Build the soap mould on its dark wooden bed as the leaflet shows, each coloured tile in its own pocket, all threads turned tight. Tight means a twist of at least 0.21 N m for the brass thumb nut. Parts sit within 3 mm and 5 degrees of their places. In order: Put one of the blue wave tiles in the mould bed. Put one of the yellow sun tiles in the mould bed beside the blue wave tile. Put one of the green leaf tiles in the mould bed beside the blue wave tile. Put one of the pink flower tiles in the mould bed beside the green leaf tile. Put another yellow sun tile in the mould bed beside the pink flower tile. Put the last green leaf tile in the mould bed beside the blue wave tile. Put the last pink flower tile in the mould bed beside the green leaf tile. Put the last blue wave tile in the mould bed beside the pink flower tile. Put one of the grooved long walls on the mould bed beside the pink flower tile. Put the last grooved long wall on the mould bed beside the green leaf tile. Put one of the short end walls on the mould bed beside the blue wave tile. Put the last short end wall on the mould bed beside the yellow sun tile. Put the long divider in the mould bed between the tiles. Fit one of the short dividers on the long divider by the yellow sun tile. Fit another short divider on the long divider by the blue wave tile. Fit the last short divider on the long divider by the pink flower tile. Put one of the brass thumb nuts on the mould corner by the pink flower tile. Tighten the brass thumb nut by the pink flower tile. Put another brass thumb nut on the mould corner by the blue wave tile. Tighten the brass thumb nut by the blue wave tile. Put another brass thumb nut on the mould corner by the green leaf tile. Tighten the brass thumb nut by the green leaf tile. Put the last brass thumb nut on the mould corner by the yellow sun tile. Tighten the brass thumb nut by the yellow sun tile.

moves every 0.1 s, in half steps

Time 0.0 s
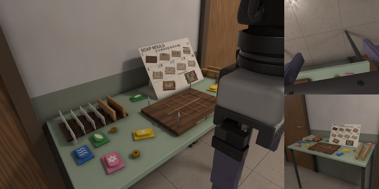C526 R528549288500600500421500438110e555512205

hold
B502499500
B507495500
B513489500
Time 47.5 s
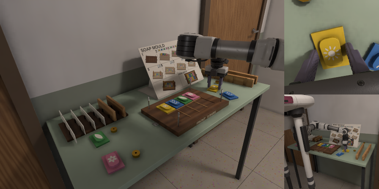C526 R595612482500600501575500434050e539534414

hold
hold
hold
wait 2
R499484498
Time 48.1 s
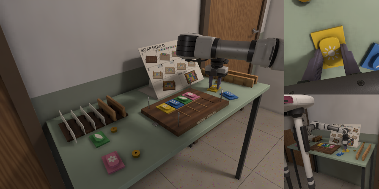C526 R595612482500600501575500434033e539534414

R496466493500496500500
R482442476502482499500
R466432455500466500500
R444448428499448498500
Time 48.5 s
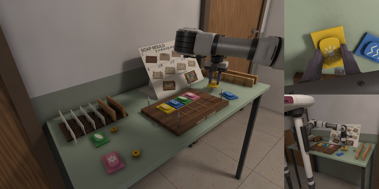C526 R592601477500600501583501444033e536528407

R430474406499434498500
R423492396499426498500
R422498395497424499500e469490369
R422500395497424499500
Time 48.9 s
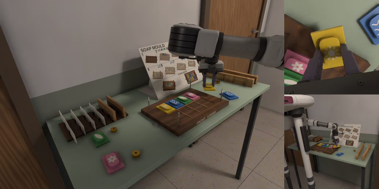C526 R576598457501600501600499492033e527523381

R422502395497424499500
R427502401498428501500
R433506411498436501500
R446512427499448498500
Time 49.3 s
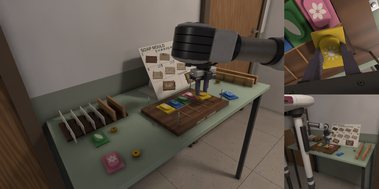C526 R563598439500600501593499538033e527521354

R458518443499460498500
R475522466498476501500
R487520484498488501500
R495514496
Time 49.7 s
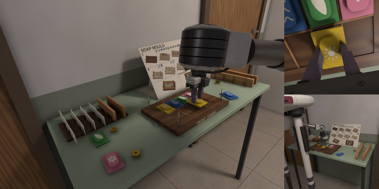C526 R555602428501600500580499560033e529522344

hold
R500500500
hold
R500500500
R502508499
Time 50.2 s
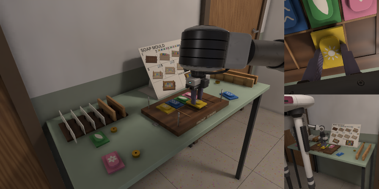C526 R555603428501600500580499560033e529522344

R504518498501500502500
R502520499
R500516500
R500508500
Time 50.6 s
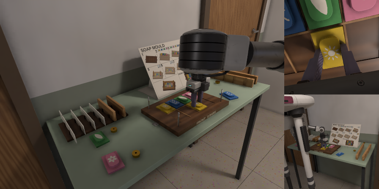C526 R555607428500600501580499560033e529524344

hold
hold
R500500500500500500511
hold
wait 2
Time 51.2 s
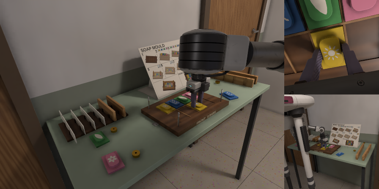C526 R555607428500600501580499560044e528524345

hold
hold
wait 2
R497484499
R491468496
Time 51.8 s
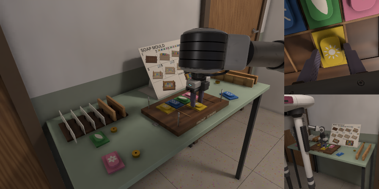C526 R555606428500600501580499560044e529523344

R457464480
R419470465500500500506
R393482454
R384492450
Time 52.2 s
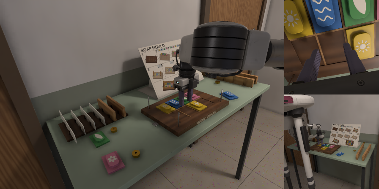C526 R537600420500600501580499560046e533520334

R380498447e521512447
R380498447500502500500
R382500446
R383500448500500500500
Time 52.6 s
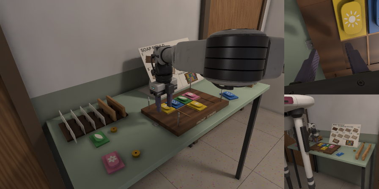C526 R512599409501600501580499560050e536522324

R381500449
R381500449
R381500449
R382500451
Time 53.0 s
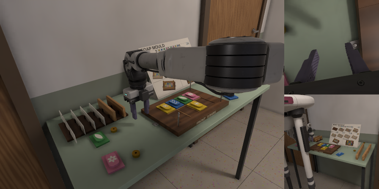C526 R487599399501600501580499560050e536525324

R382500451
R382500451500500500500
R382504451
R387510452
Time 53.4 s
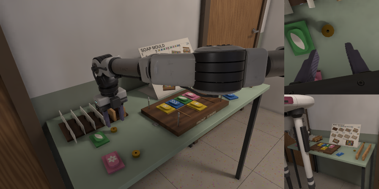C526 R462600388502600501580498560050e532529331

R403520460
R425528471
R455532484
R478528494
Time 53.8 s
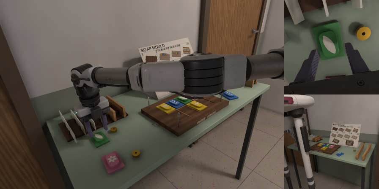C526 R448605382501600501580498560050e528535342

R494516501
hold
hold
hold
hold
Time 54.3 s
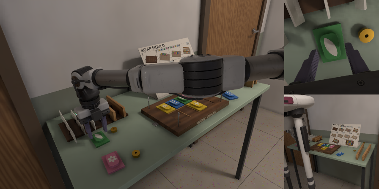C526 R448607382501600501580499560050e528536342

R498512501
R498524501
R498528501
R498522501
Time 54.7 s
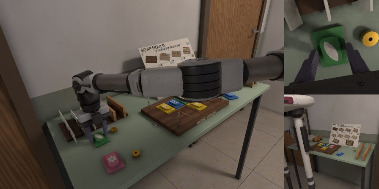C526 R448611382501600501580499560050e528539343

R498512501
R500504500
R500504500500502500500
R500504500500502500470
hold
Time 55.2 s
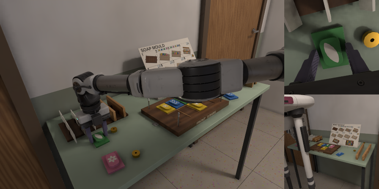C526 R448612382500600500581500559050e528539343

hold
hold
hold
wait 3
R503486501
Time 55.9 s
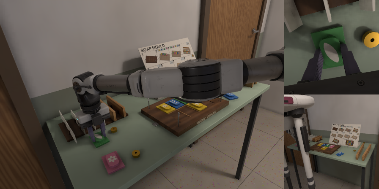C526 R447612382500600500581500559033e528539343

R509468504
R534444511
R566434521
R596448529
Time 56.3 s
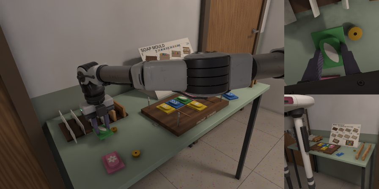C526 R452604384500600500581500559033e530532336

R614472538
R623490542
R624498544501498497500
R623500542e521488463
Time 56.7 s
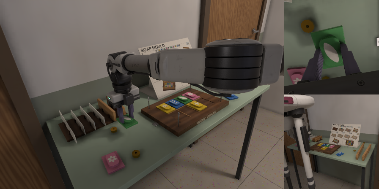C526 R476599392500600501581500559033e536525324

R625500541e517490473
R626500543e515486478
R624502544500500500500e509486491
R623502542
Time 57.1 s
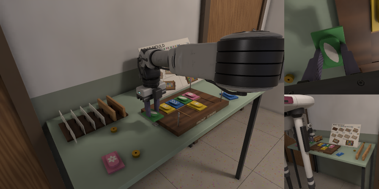C526 R502599400500600501580499560033e539523319

R621504541
R607512537
R585518531
R554522519
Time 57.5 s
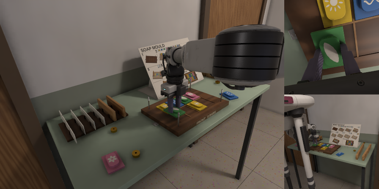C526 R528601409500600501580499560033e538521321

R528520510
R511512503
hold
R500502500
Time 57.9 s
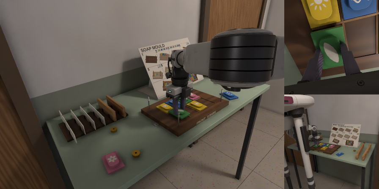C526 R531603410501600501580499560033e538522322

hold
hold
hold
R500506500
R500514500
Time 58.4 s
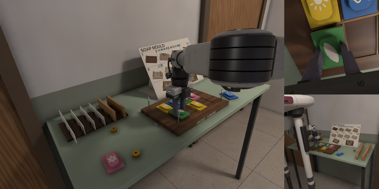C526 R531604410501600501580499560033e537523322

R500518500
R500514500
R500508500
hold
